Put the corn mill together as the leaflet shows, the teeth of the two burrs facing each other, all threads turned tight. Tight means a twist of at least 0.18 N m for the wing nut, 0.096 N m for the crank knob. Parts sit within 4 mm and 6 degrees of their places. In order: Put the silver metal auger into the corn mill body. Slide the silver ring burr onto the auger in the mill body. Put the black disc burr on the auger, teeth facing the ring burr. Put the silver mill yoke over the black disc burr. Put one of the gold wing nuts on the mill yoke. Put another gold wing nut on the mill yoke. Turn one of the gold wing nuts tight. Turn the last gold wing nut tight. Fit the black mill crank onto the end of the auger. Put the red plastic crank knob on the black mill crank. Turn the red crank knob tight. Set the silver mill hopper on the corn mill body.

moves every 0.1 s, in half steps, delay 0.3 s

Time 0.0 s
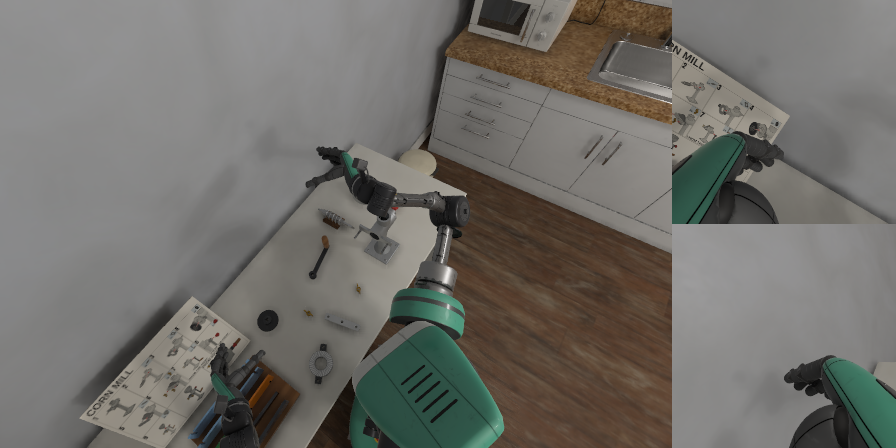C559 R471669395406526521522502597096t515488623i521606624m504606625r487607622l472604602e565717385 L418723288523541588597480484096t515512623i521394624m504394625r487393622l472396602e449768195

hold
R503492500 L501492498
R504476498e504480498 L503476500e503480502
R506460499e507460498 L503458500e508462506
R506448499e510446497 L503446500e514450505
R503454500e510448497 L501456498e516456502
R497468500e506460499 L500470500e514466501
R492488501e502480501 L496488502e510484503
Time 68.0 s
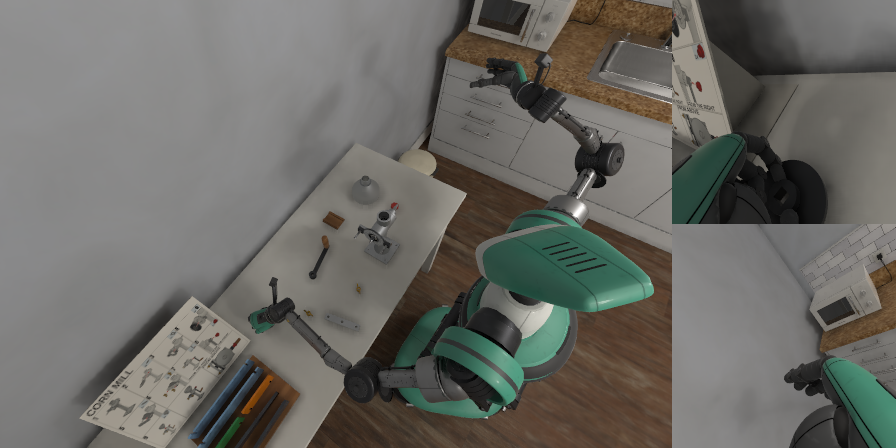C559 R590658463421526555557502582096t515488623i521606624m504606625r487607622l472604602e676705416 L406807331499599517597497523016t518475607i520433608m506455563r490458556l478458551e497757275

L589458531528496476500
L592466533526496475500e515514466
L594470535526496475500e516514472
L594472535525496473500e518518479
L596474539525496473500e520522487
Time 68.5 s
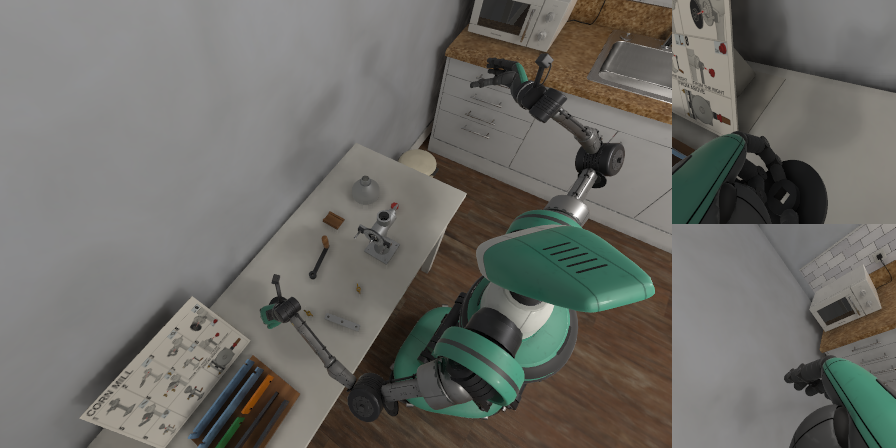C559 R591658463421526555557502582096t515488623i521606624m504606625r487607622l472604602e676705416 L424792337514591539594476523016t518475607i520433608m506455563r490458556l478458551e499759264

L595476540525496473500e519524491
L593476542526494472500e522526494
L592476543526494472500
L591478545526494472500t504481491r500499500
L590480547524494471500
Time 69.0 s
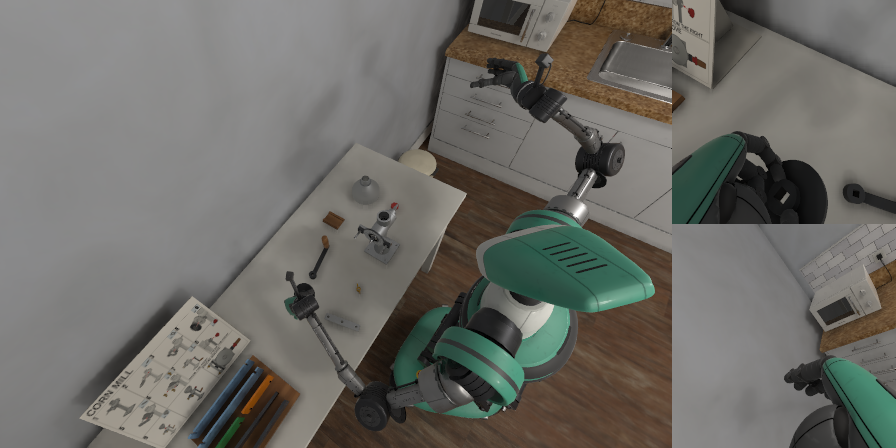C559 R591658463421526555557502582096t515488623i521606624m504606625r487607622l472604602e676705416 L448786347530576558586452519015t518475607i520433608m506455563r490458556l478458551e503764259

L585478546524494471500
L582478548526496472500
L579480548526496472500
L574478548524494471500
L573478546524494471500
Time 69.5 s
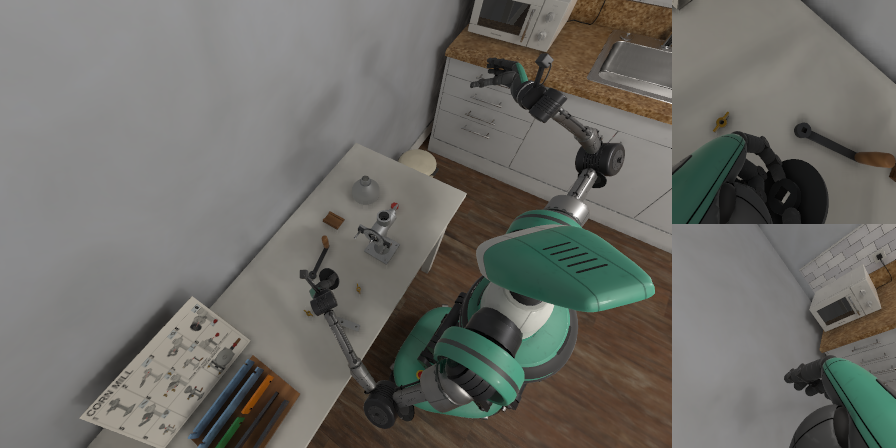C559 R591658463421526555557502582096t515488623i521606624m504606625r487607622l472604602e676705416 L471779358542553574570429511016t520475607i520433608m506455563r490457556l478458551e510771260

L567478547524494471500
L564480548524494471500
L562478548526494472500
L559480548526494472500
L556478549523494472500
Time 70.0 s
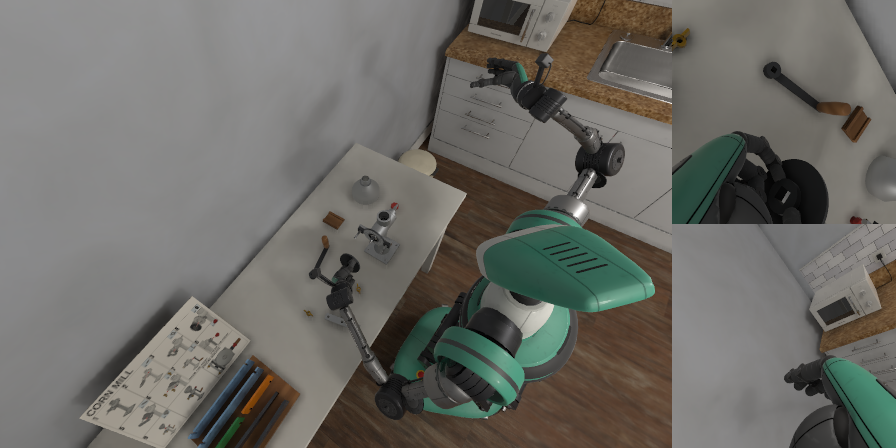C559 R591658463421526555557502582096t515488623i521606624m504606625r487607622l472604602e676705416 L489773371547525584550413498015t520475607i520433608m506455563r490457556l478458551e518780266

L548480546522496474500
L531486528515498484500
hold
L502498501501500498500
hold
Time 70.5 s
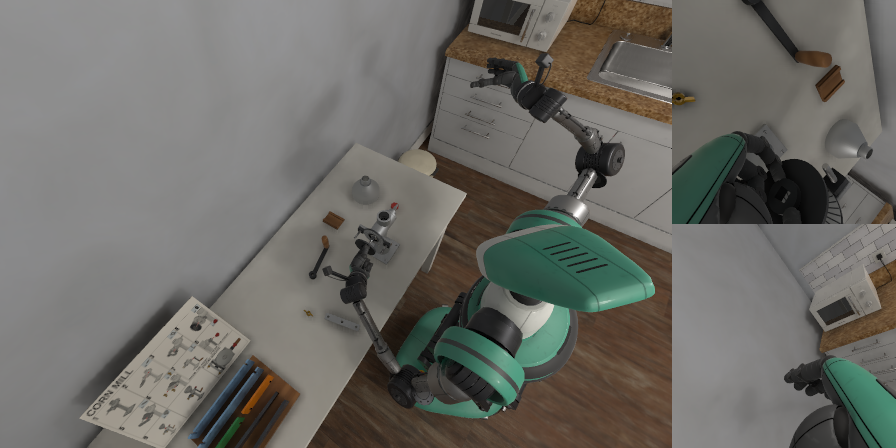C559 R591658463421526555557502582096t515488623i521606624m504606625r487607622l472604602e676704416 L503767383546497589528406482015t520475607i520433608m506455563r490457556l478458551e528786273

hold
L502498501499502502500
L505498504498504506500
L508498506497508508500
L508498509497508508500
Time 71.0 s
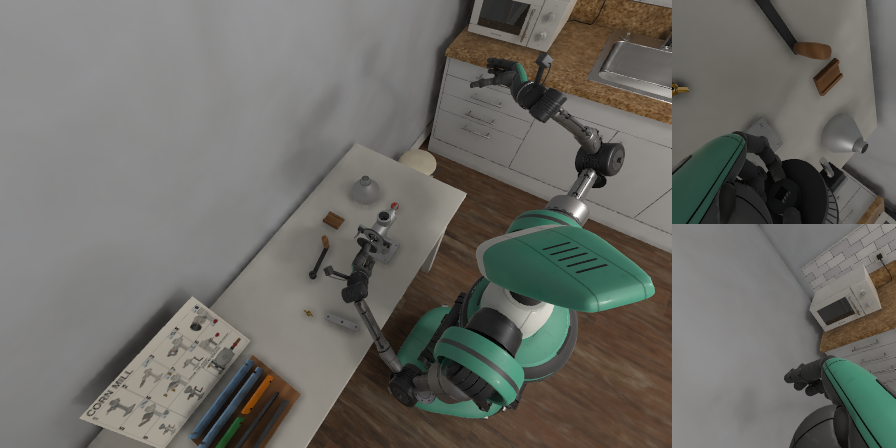C559 R591658463421526555557502582096t515488623i521606624m504606625r487607622l472604602e676705416 L504767383546495589526406481015t520475607i520433608m506455563r490457556l478458551e530787274

L508498509
L507500510
L507498510
L507498510
L508496509
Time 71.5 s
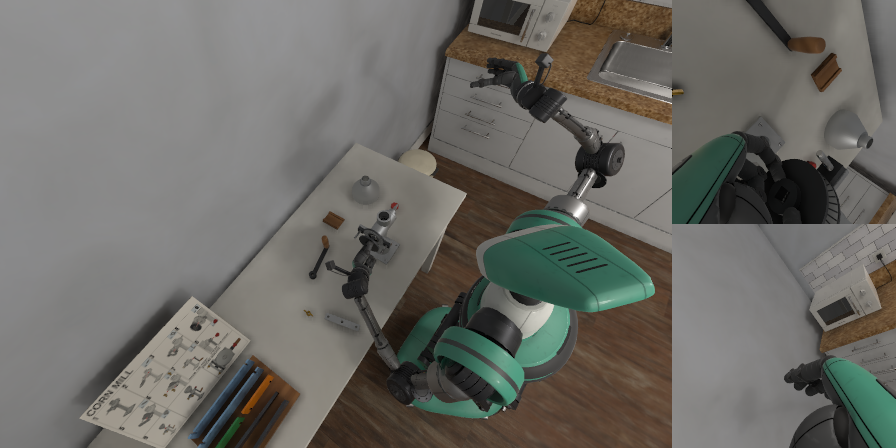C559 R591658463421526555557502582096t515488623i521606624m504606625r487607622l472604602e676705416 L506767385550499587530406481015t520475607i520433608m506455563r490457556l478458551e528786275

L508498509
L507498510
L507500510
L509500512
L507500510t500481492
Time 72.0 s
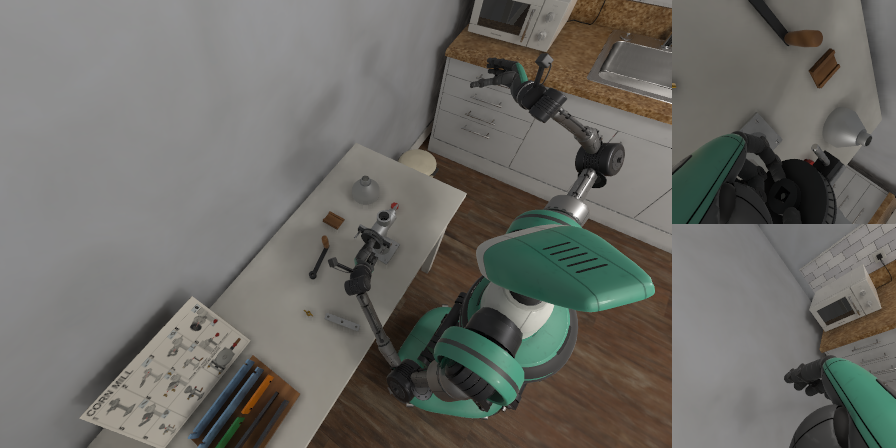C559 R591658463421526555557502582096t515488623i521606624m504606625r487607622l472604602e676705416 L508767388550498587530407481016t520475607i520433608m506455563r490457556l478458551e528786277

L507500510
L507500510
hold
L504500505
hold
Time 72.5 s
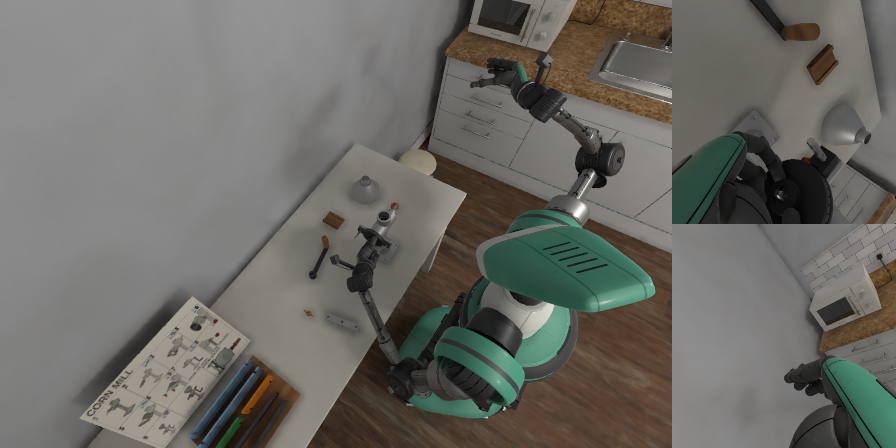C559 R591658463421526555557502582096t515488623i521606624m504606625r487607622l472604602e676705416 L509767390550498587530407481015t519475607i520433608m506455563r490457556l478458551e529786279

hold
L502498501
hold
hold
hold
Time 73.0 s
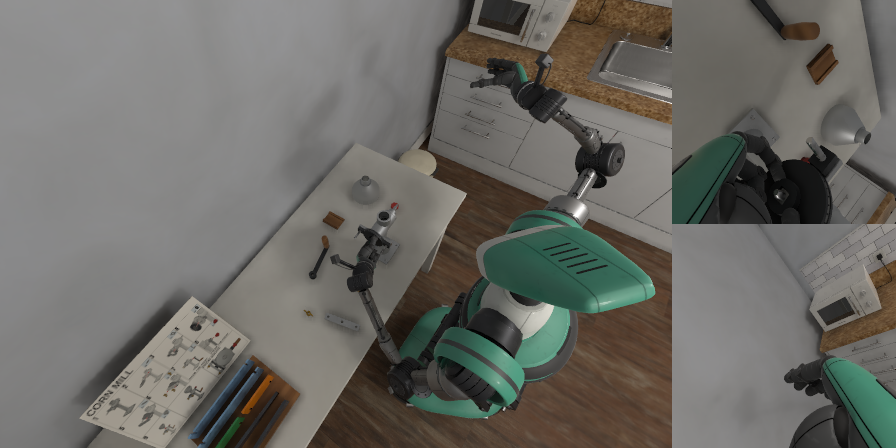C559 R591658462421526555557502582096t515488623i521606624m504606625r487607622l472604602e676705416 L509767390550498587530407481016t519475607i520433608m506455563r490457556l478458551e529786279

L500498500
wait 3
Lt501484493i500518490
L502500501t501493498i500508497
Lt500501500i501500500
L503500500i503499500
Lt499502500i501498500
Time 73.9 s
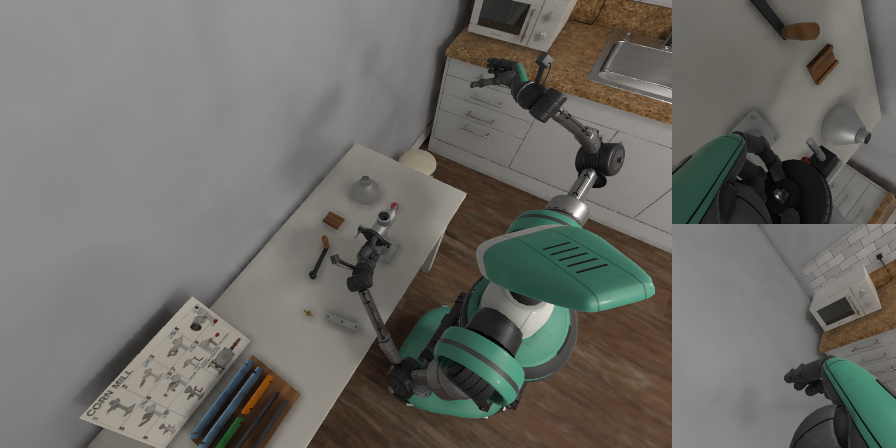C559 R591658463421526555557502582096t515488623i521606624m504606625r487607622l472604602e676705416 L509767390550498587530406481016t519475607i519433608m506455563r490457556l478458551e529786279

Lt499503500i500498500
Lt499505501i500495500m500500501
Lt498507501i499493500m500501505r500500503l500500503
Lt497506500i497494499m500501506r500501504l501502505
Lt497505499i497498499m500500506r500502507l501503506
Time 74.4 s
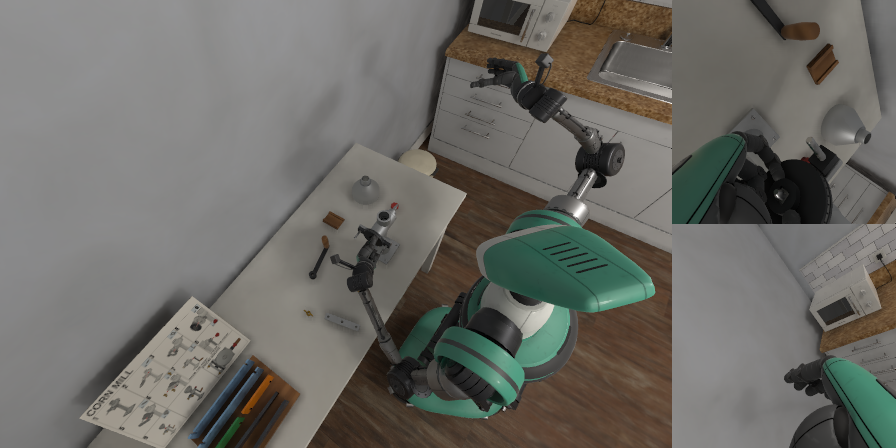C559 R591658463421526555557502582096t515488623i521606624m504606625r487607622l472604602e676705416 L509767390550498587530406481019t519477607i520431609m506455563r490457556l478458551e529786279

Lt497503499i498501499m500500506r500501504l500502503
Lm500500505r500500503l500500502
Lt499502500m500500504r500500502l500500502
Lt500501499
Lt501501499r500500502
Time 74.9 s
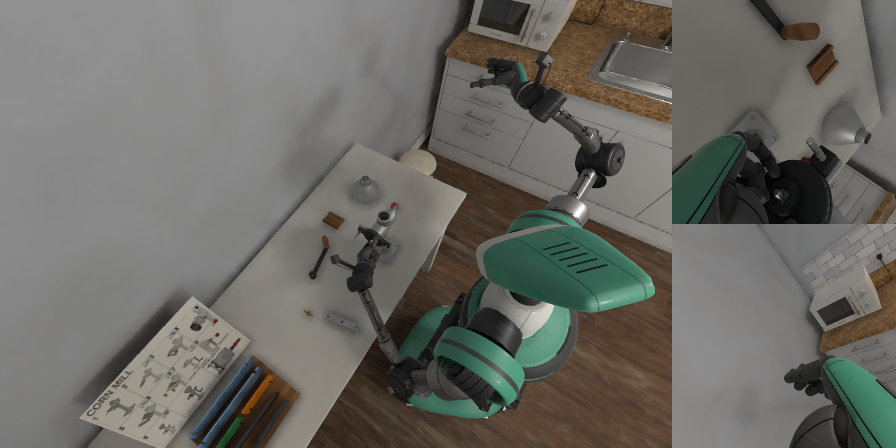C559 R591658463421526555557502582096t515488623i521606624m504606625r487607622l472604602e676705416 L509767390550498587530406481028t516483607i517425608m506456570r490459562l479461557e529786279

Lt501500499r500501501l501500501
L498500499r500501501
L493500492t501500499r500501501
L486502482
L478500469t501499500
L478500466
L487498478t500499500
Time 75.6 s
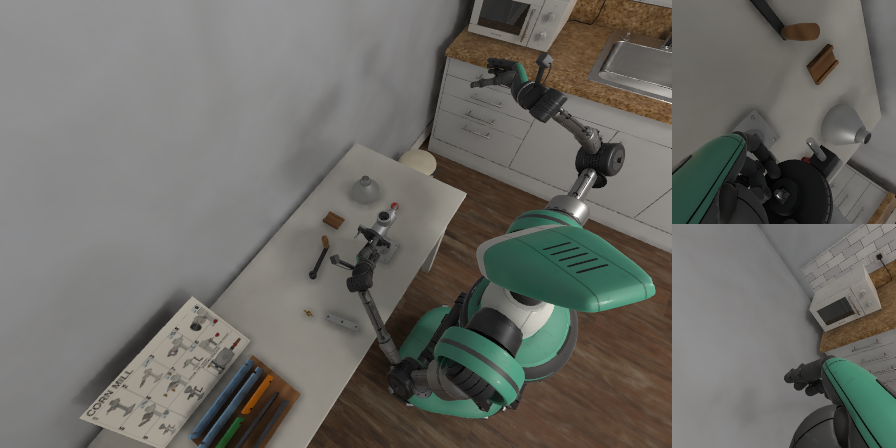C559 R591658463421526555557502582096t515488623i521606624m504606625r487607622l472604602e676705416 L509767390550498587530407481027t516483606i517425607m506456574r490459565l479461559e529786279

Lt499499500
L500500500
hold
hold
Lt500501503i499498504
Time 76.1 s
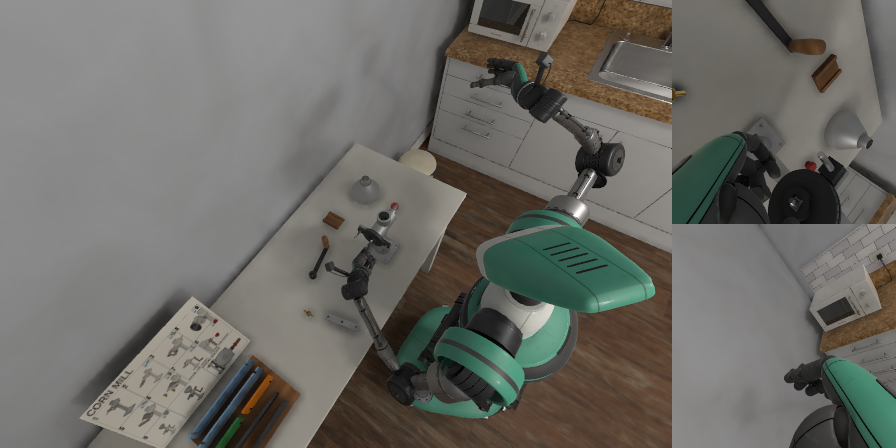C559 R591658463421526555557502582096t515488623i521606624m504606625r487607622l472604602e676705416 L505767384550498587530407481025t517481606i517425607m506456574r490460566l479461559e528786275

Lt501507511i498490513
Lt503518517i498478517
Lt500526514i499476512
Lt499524506i501481503
Lt497514500i501491499
Lt498506499
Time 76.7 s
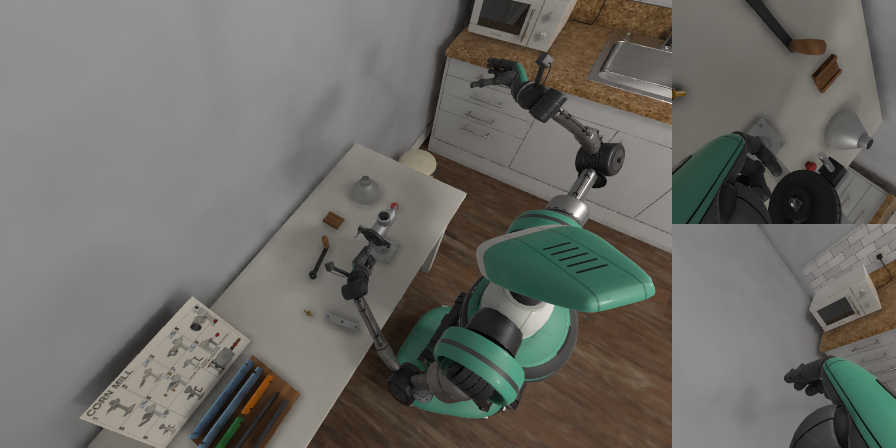C559 R591658463421526555557502582096t515488623i521606624m504606625r487607622l472604602e676705416 L505767384550498587530407481038t518488617i514414621m506456574r490460566l479461559e528786275

hold
Lt499495501i500502500
L493498492503508510500t500488501i500507501
L484498481505518521500t500486501i500512501
L478498476505524526500i500515501
L479500477504526528500t500494500i500514500
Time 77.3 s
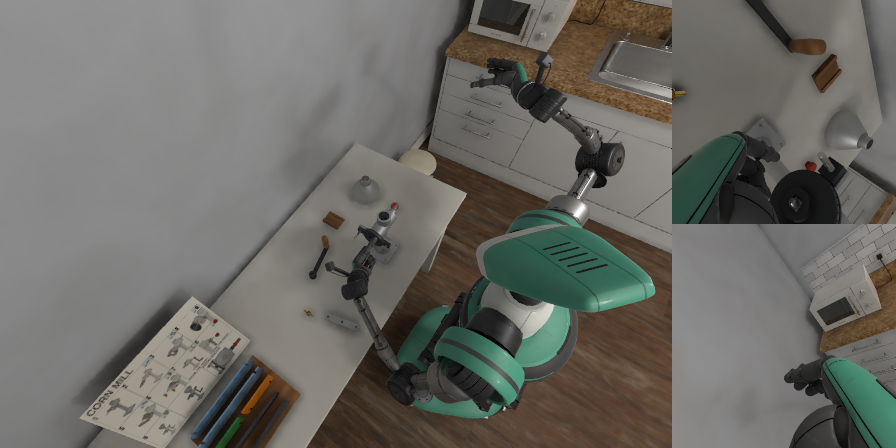C559 R591658463421526555557502582096t515488623i521606624m504606625r487607622l472604602e676705416 L505767384550498587530407481071t515511623i515395624m506456574r490460566l479461559e528786275

L482500477506526529500i500513500
L485502476505528531500t500499498i500513500
L483502475506526529500t500493499i500511500
L485502474504526528500t500488500i500505500
L483504473504526528500t500488500i500503500
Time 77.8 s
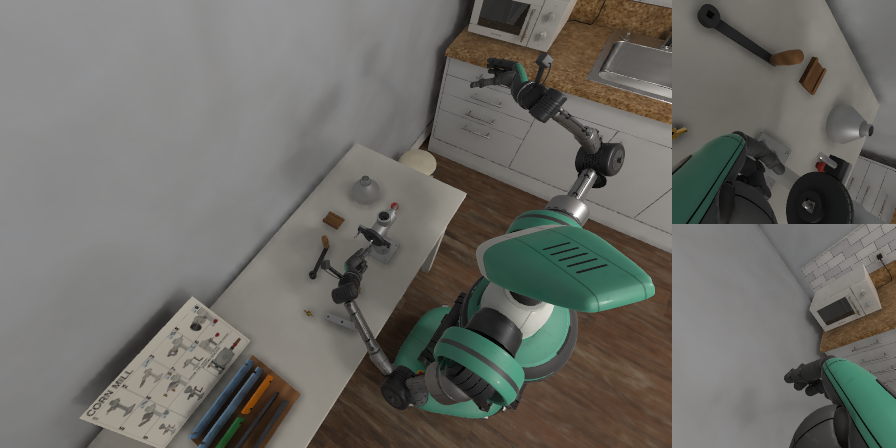C559 R591658463421526555557502582096t515488623i521606624m504606625r487607622l472604602e676705416 L501767379565507576544416470045t515496625i515416625m506456574r490460566l479461559e523783272

L484504471505528531500t500494500i500499500
L483506470506526529500t500495500i500508499
L484504468506526529500t500501500i500501500
L484506468504526528500t500496500
L484506468505526531500t501489499i501509499m500500499r500500499
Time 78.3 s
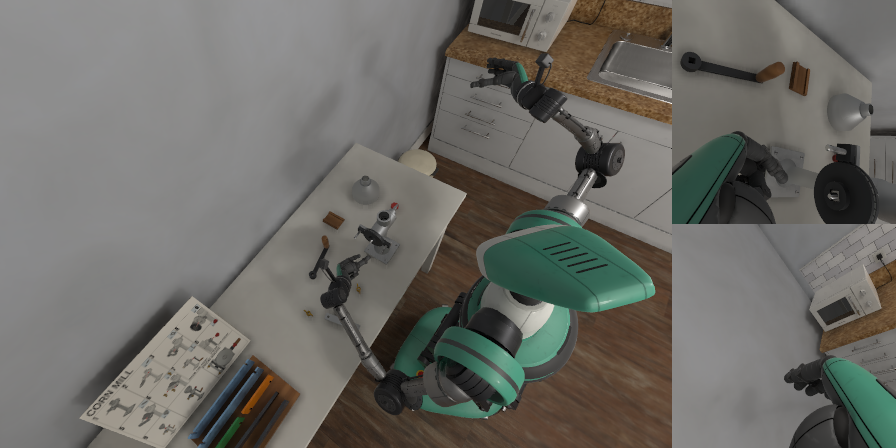C559 R591658463421526555557502582096t515488623i521606624m504606625r487607622l472604602e676705416 L498769371578522559555430454028t515484624i515425625m506456574r490460566l479461559e517779268

L484508468505526531500t500499500i500499500m500500501r500500501
L485510466506528529500t500499500
L485510466504528528500m500500501r500500501
L487510468504526528500
L487510468505526531500
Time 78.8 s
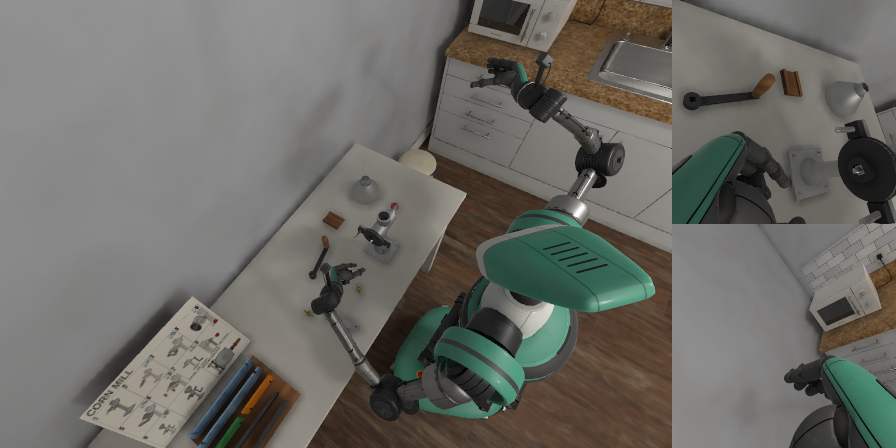C559 R591658463421526555557502582096t515488623i521606624m504606625r487607622l472604602e676705416 L493771363581540542558447438017t516477624i516433625m506456574r490460565l479461559e514776265

L486510465506526529500
L486510465506526529500
L488512466504526528500
L489512467503526530500
L489512467505526531500
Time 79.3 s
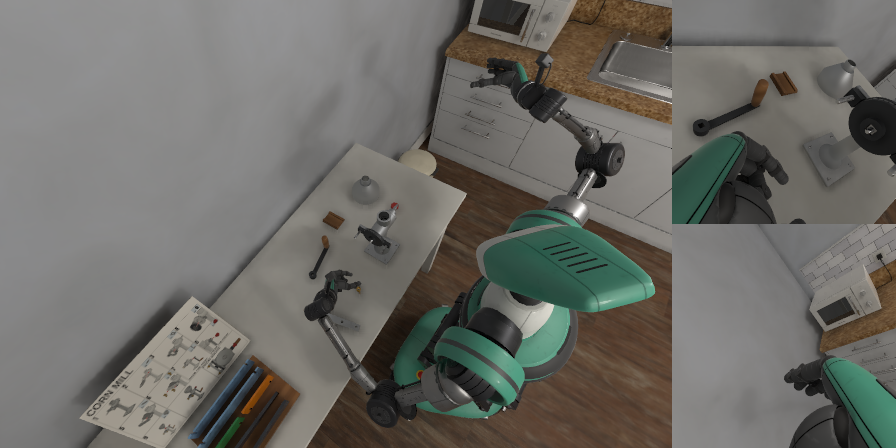C559 R591658463421526555557502582096t515488623i521606624m504606625r487607622l472604602e676705416 L490774355578556527553463424023t515479624i515427625m506456575r490460566l479461559e511773261

L489514467506528529500
L489514467504528528500
L491514468504526528500
L490514470506526529500
L491516471506526529500
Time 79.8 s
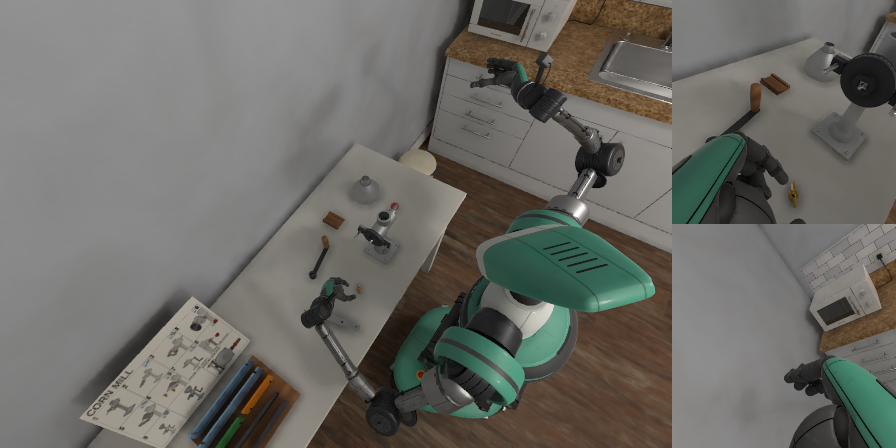C559 R591658463421526555557502582096t515488623i521606624m504606625r487607622l472604602e676705416 L486778345564575513540481410023t515479624i515427625m506456575r490460566l479461559e511770256

L493514472505526531500
L495514474505526531500
L495516474504526528500
L493516475504526528500
L494518478504526528500
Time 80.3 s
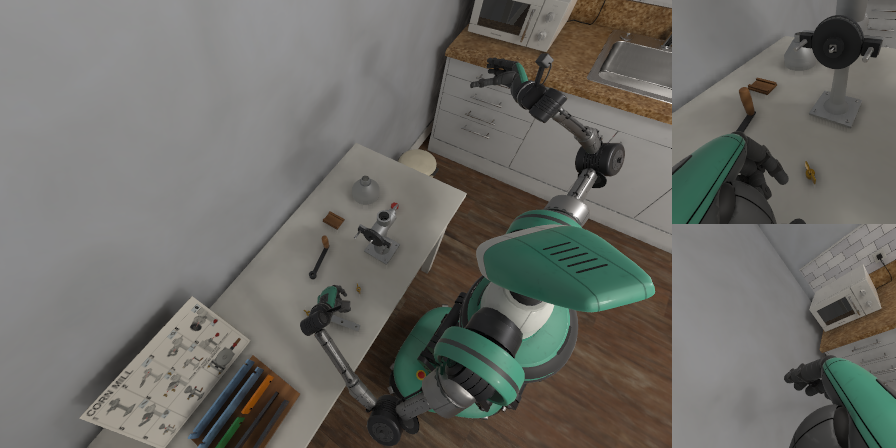C559 R591658463421526555557502582096t515488623i521606624m504606625r487607622l472604602e676705416 L483783337545589504521493402023t515479624i515427625m506456575r490460566l479461559e511769250

L495518479506528529500
L497516480506528529500
L497516483505526531500
L498516486503526530500
L500518487504526528500
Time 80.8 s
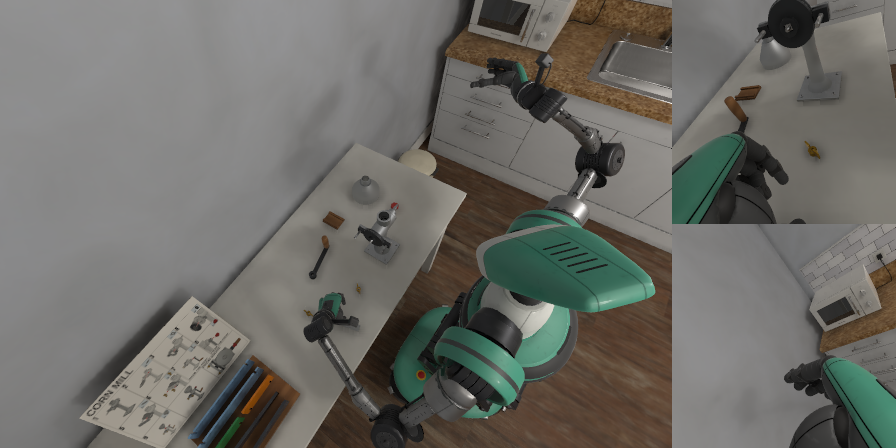C559 R591658463421526555557502582096t515488623i521606624m504606625r487607622l472604602e676705416 L480787331522598500498501400023t515479624i515427625m506456575r490460566l479461559e513768244

L500518490504526528500
L502518491506526529500
L502518494506526529500
L502512497503518520500
L500504500501508508500
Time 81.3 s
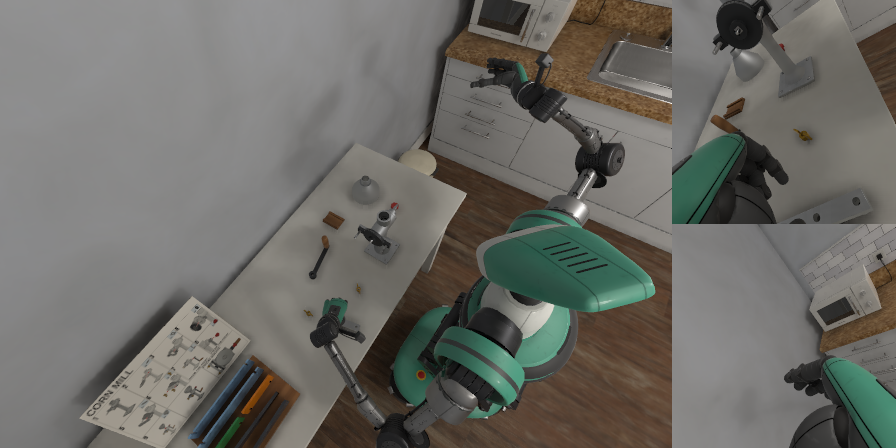C559 R591658463421526555557502582096t515488623i521606624m504606625r487607622l472604602e676705416 L479791328500600502477502403023t515479624i515427625m506456575r490460566l479461559e517767239

L500500500
hold
hold
L500518500
L498538499500498500500
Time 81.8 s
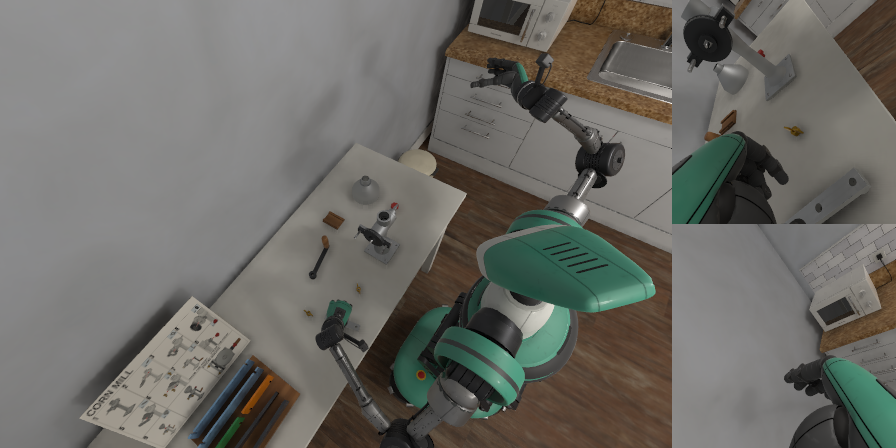C559 R591658463421526555557502582096t515488623i521606624m504606625r487607622l472604602e676705416 L478794327484598507462500407023t515479624i515427625m506456575r490460566l479461559e519767237

L498554499
L498560499500498500500
L498556499
L497544500
L497524500
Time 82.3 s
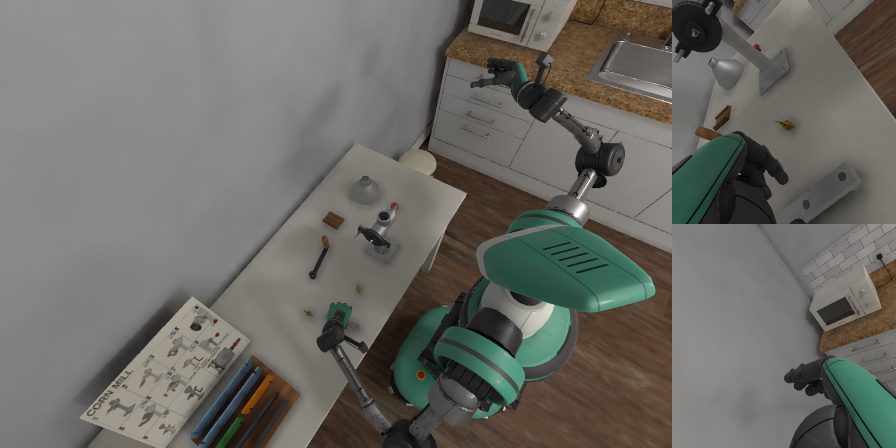C559 R591658463421526555557502582096t515488623i521606624m504606625r487607622l472604602e676705416 L478801327484598507463500407023t515479624i515427625m506456575r490460566l479461559e521768236

hold
L500500500
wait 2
L500500500t500495500i500504500
L500502500497500500500
Lt500495500e504506505
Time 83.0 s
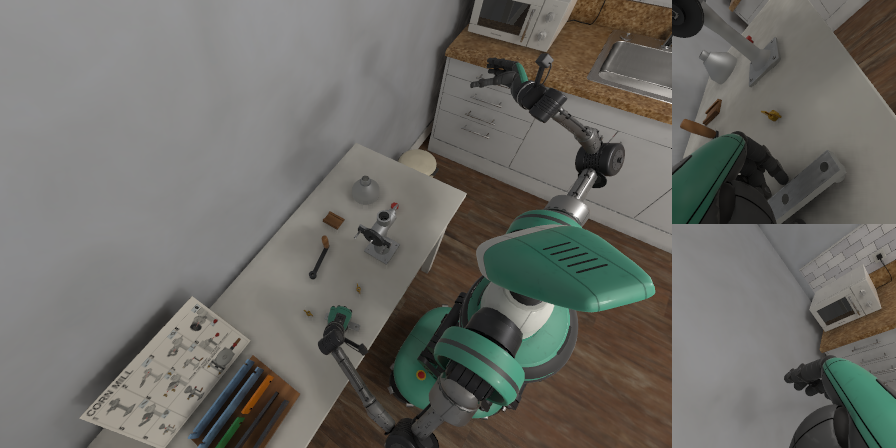C559 R591658463421526555557502582096t515488623i521606624m504606625r487607622l472604602e676705416 L478810327484598507463500407023t515479624i515427625m506456575r490460566l479461559e523771237

Lt500496500i500504500
Lt500496500
Li500504500
Lt500496500i500504500
Lt500496500
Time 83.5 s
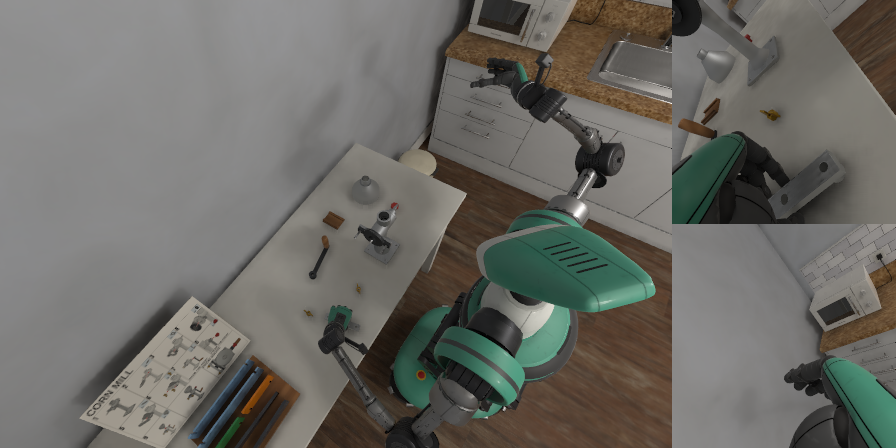C559 R591658463421526555557502582096t515488623i521606624m504606625r487607622l472604602e676705416 L478810327484599506463499407014t515473624i515431625m506456575r490460566l479461559e523771238

Li500499500
Lt500489497i501511497m500500498r500500499l500500499
Lt502477491i504524491m500500497r500500497l500500497
Lt504468485i506534485m500500497
Lm500500497r500500497
Lt504469486m500500497r500500497l501500498
Lm500500497l501499498
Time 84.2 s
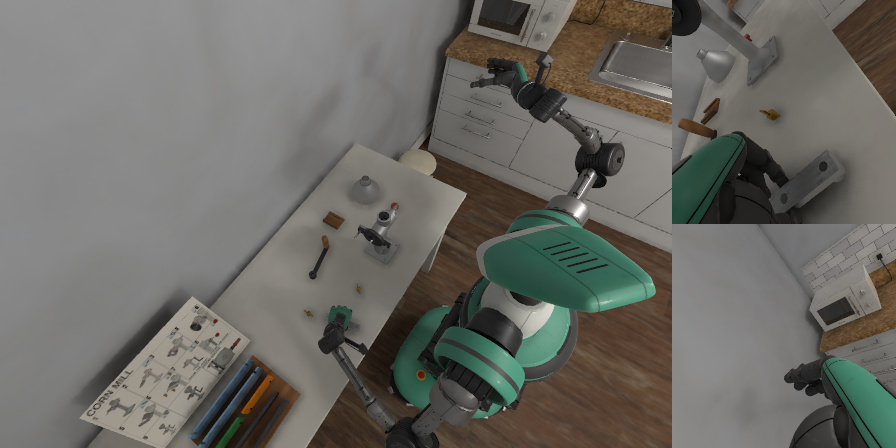C559 R591658463421526555557502582096t515488623i521606624m504606625r487607622l472604602e676705416 L478810327484599506463499407007t515468624i516435625m506456572r490460564l479460557e523771238

Lm500500497r500500497l501499498
Lm500500497r500500497l500500498
hold
Lm500500497r499499497l500500498
hold
Lm500500497l500499498
